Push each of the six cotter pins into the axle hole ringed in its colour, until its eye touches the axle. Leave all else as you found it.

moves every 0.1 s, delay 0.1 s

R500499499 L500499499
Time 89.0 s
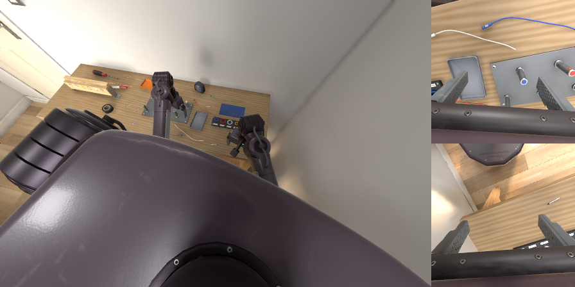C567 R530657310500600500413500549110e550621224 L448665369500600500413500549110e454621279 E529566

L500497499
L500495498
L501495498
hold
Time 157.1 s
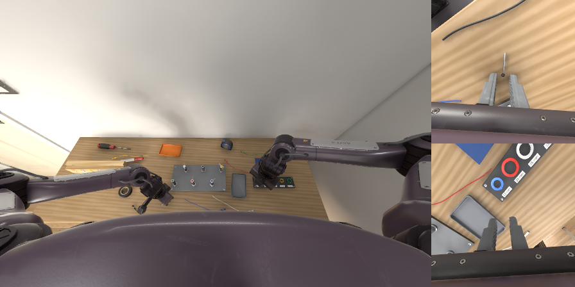C558 R552671302500600500570500429019e615567282 L439696290500600499419500559019e383580266 E500557

L500501499
L500500499500500500481
hold
hold
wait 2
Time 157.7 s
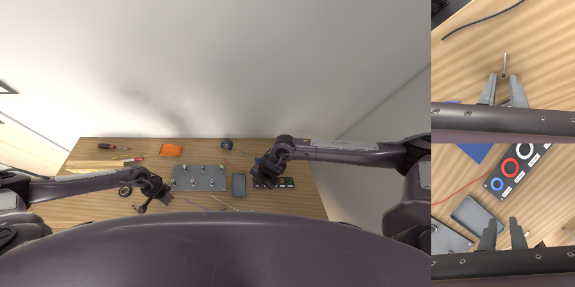C558 R552671302500600500570500429019e615567282 L439697290500600499419500559019e383581266 E500557

hold
hold
hold
L500494499
L500485499
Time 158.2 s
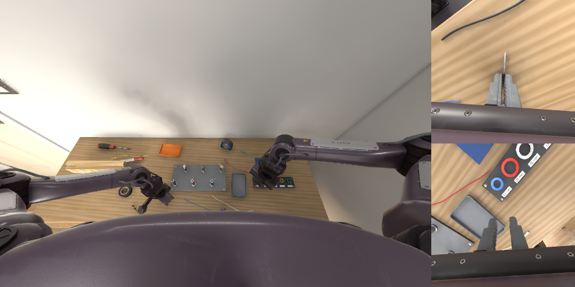C558 R552671302500600500570500429019e615567282 L439697290500600499419500559004e383581266 E500557

L501469500501501500500
L504456501500506500500
L510457505500519500500
L517465509500532500500
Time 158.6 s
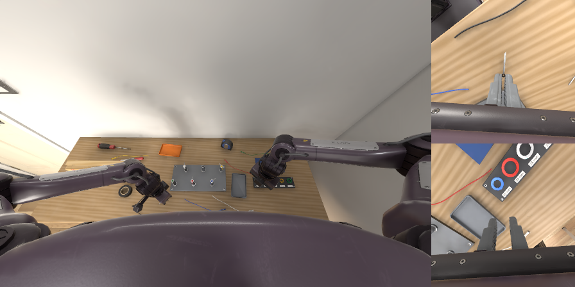C558 R552671302500600500570500429019e615567282 L440684290500600500422500562004e380575264 E500557

L522479511499540500500e512499525
L524492512499544500500
L525498513500545500500
L525499511500545500500
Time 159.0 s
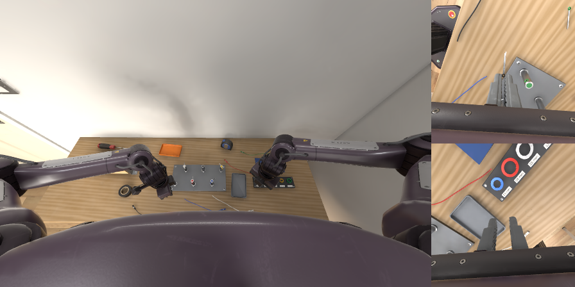C558 R552671302500600500570500429019e615567282 L448674295500600499469501595004e384574273 E500557

L525499511501545500500
L525500511501546500500e523502526
L524500512501546500500e524499526
L524499513500545500500
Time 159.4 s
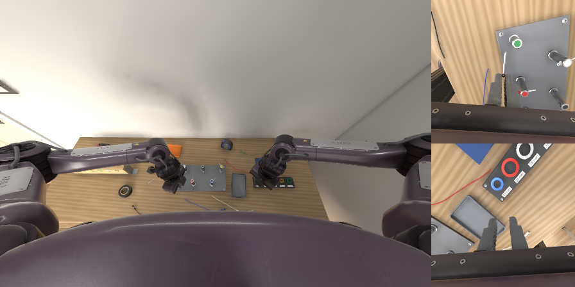C558 R552671302500600500570500429019e615567282 L460674300500600499538501592004e393577284 E500557

L525499512500545500500
L524500512500546500500
L524502512500546499500
L524506511500544499500
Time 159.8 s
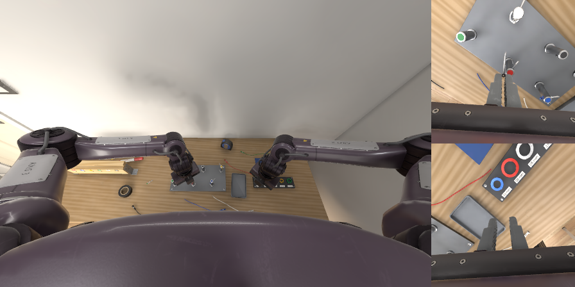C558 R552671302500600500570500429019e614567281 L471674306499600500589501545004e404576294 E500557

L521514510501539499500e527500515
L517520509501532500500
L510515507501519500500
L504507504500508499500
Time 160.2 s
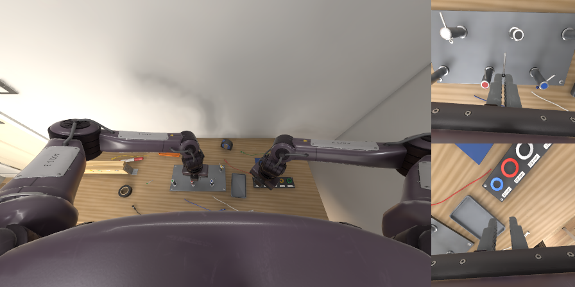C558 R552671302500600500570500429019e614567281 L480680311499600500599501487004e416576300 E500557

L500501502500502499500
L499499501
hold
hold
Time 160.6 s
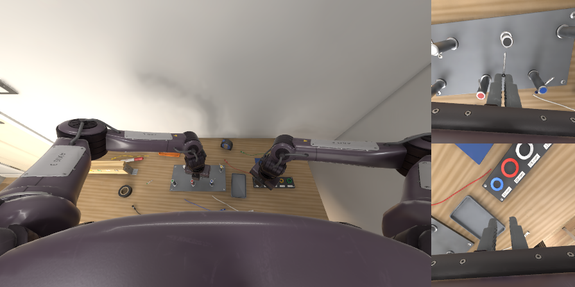C558 R552671302500600500570500429019e614567281 L481682313500600500598500480004e417577301 E500557

L500500499
hold
hold
hold
L499499498
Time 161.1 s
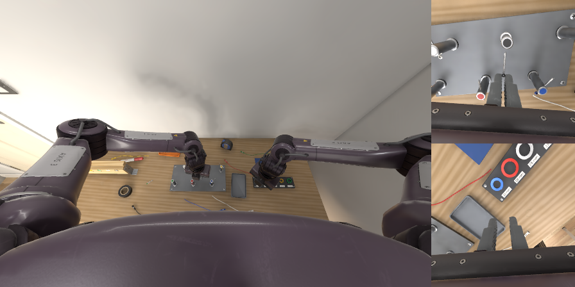C558 R552671302500600500570500429019e614567281 L481682313500600500598500480004e417577301 E500557

hold
hold
hold
L500499501
L500499502
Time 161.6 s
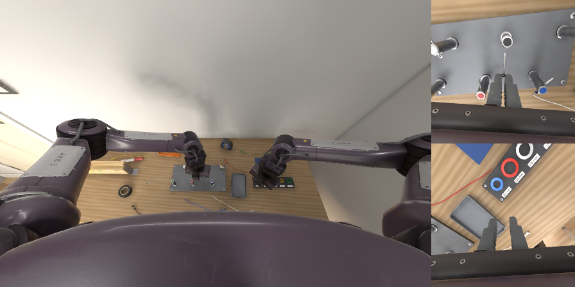C558 R552671302500600500570500429019e614567281 L481682313500600500598500480004e417577301 E500557

L500499503
L500499503
L500499502
L500499502
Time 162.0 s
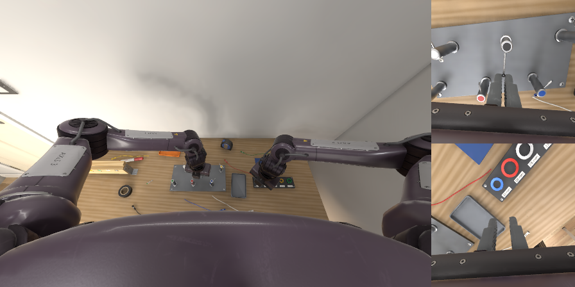C558 R552671302500600500570500429019e614567281 L482682315500600500598500480004e418577301 E500557

hold
hold
hold
L500500502
L501500505
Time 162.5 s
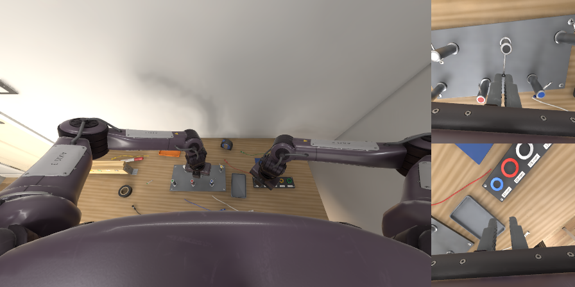C558 R552671302500600500570500429019e614567281 L482682315500600500598500480004e418576301 E500557

L501500508
L501500509
L502500509
L503499511
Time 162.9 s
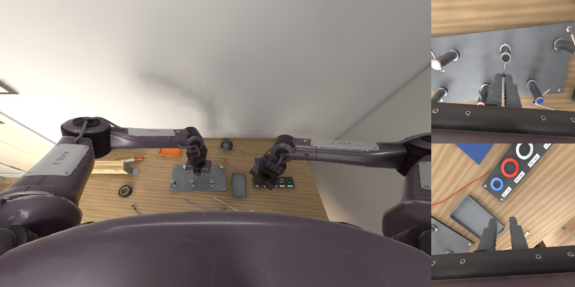C558 R552671302500600500570500429019e614567282 L482682319500600500598500480004e420576302 E500557

L502499510
L502500510
L502500508
L501500506
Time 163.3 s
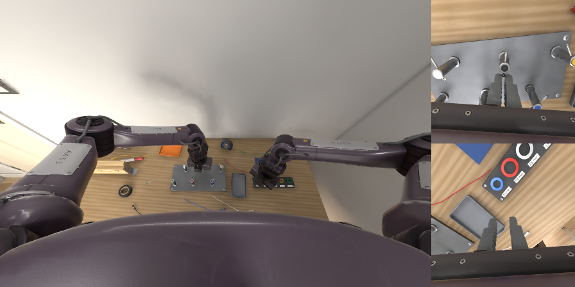C558 R552671302500600500570500429019e614567282 L483682323500600499598500480004e422576303 E500557

hold
hold
L500500501
L500500500501500500515
L500500499
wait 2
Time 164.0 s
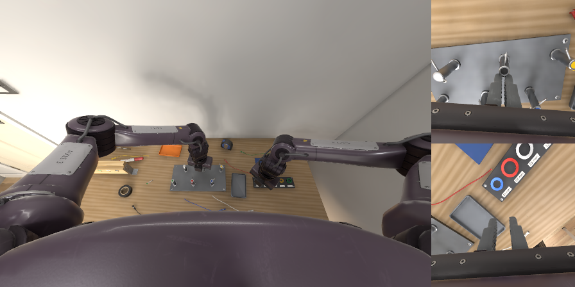C558 R552671302500600500570500429019e614567282 L483682323499600500598500480004e422576303 E500557

hold
hold
hold
L498499496
